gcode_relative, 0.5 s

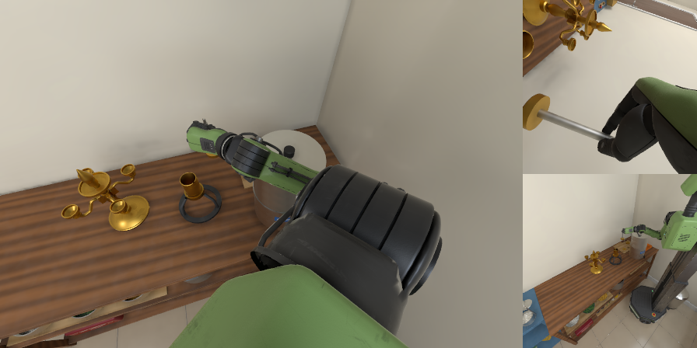R 499 -302 412, 72 -62 -30, 66 75 3, 2, tips 15 33 124, 17 54 126, 6 45 63, -10 43 55. Base. Camera 95 -56 841, 35 -44 -83, -78 -63 0

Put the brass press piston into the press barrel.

G91 G1 X38.3 Y64.2 Z-57.7 A-0.9 B1.1 C1.5 S0.0
M100 (thumb) 0.7 0.2 -1.0
